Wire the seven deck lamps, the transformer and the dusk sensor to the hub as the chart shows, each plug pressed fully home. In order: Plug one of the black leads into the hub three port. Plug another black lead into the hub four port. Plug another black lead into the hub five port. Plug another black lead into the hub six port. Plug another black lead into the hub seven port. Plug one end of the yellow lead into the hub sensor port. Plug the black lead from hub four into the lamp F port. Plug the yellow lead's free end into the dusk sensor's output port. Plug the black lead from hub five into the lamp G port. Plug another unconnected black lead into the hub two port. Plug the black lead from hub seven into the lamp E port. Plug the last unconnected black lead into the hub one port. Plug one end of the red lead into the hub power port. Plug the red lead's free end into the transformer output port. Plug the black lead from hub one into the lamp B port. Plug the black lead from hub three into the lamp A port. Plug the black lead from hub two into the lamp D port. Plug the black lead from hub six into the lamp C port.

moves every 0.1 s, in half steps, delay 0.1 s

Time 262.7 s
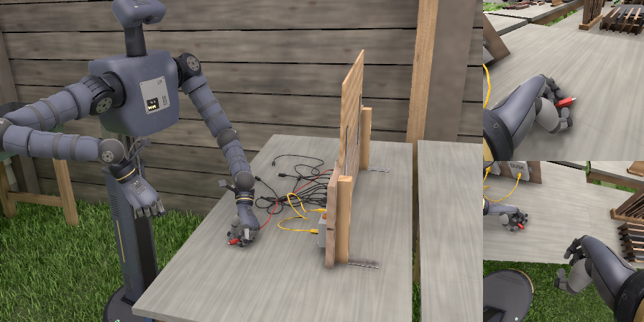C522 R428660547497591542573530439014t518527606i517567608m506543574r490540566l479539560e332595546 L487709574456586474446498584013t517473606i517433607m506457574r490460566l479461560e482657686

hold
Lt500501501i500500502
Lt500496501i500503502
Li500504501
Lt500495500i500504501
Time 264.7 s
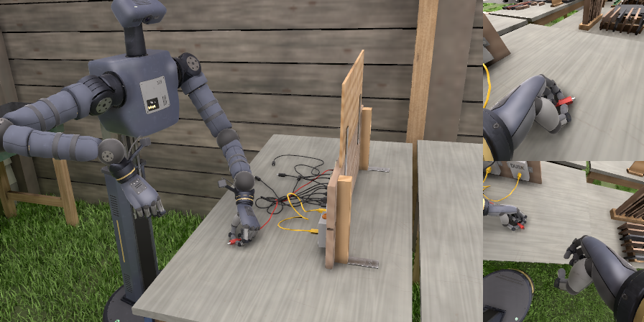C522 R428660547498591542573530439014t518527606i517567608m506543574r490540566l479539560e332595546 L487709575456586474446498584001t518465606i519442606m506457566r490460559l479460554e482657686

L501482498t502480488i504518489m500499498l500499498
L502466501500498500500t502482489i503517490m500499498r499499498
L504446509501490498500t502486492i503513493m500499498
L509430520503482499500t502491495i502509496m500499498l500499499
L523422539502470501500r500499499
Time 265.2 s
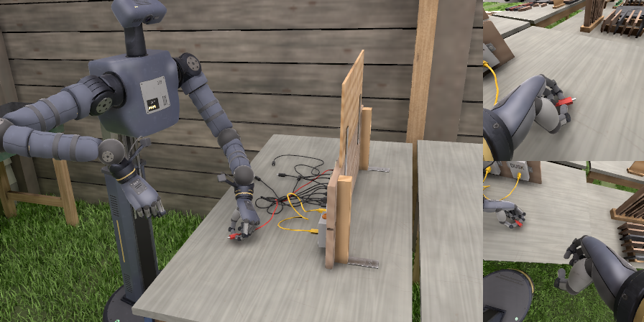C522 R428660547497591542573530439014t518527606i517567608m506543574r490540566l479539560e332595546 L487704575457586474445498583002t517465606i519442607m506456563r490459557l479459552e482657688

L536426561502460501500t502487493i502511494r500498499l500499499
L547444581504456500500t502485491i502513492e493512566
L553460594503456502500t502483490i502515491e495510571
L559472600503456502500t503481489i504516490m500500501e488510574
L562482602503454502500t503479487i504518488e484506570
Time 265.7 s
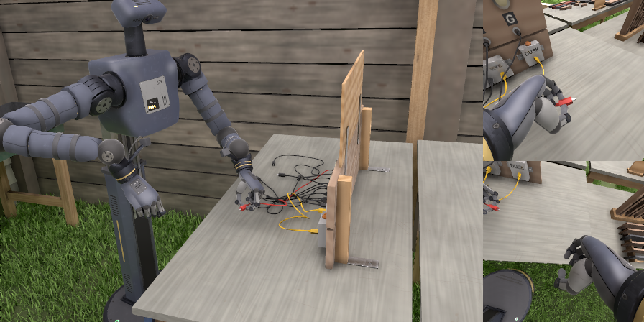C522 R428660547497591542573530439014t518527606i517567608m506543574r490540566l479539560e332595546 L497685593469587462418496558002t517466606i519443607m506455562r490457555l478458550e480660703

L562488602503454502500
L561492604505454503500i504519488
L562494602505454503500
L562496602503456502500
L564498601503456502500e487494553
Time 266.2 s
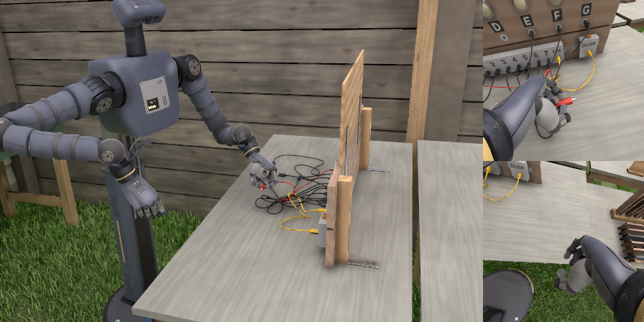C522 R428660547497591542573530439014t518527606i517567608m506543574r490540566l479539560e332595546 L515681620485588454402492518002t517466606i519443607m506455563r490457555l478458550e475661721

L565500602502454504500e490492548
L565502602502454504500e488492539
L566502600502454504500e488492532
L566502600502454504500e491492527
L566504597502454504500e494494522
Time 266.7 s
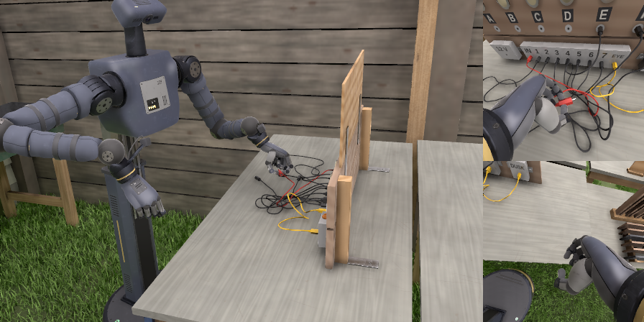C522 R428660547497591542573530439014t518527606i517567608m506543574r490540566l479539560e332595546 L533680648502588453404490475002t517466606i519443607m506455563r490457555l478458550e471659733

L566506597502454504500e498496515
L568506596501454503500e501496510
L569506595501454503500t502481489i503517490e506496506
L569506595501454503500e512496500
L572508594501454503500t502485491i503514492m500500499e517494494
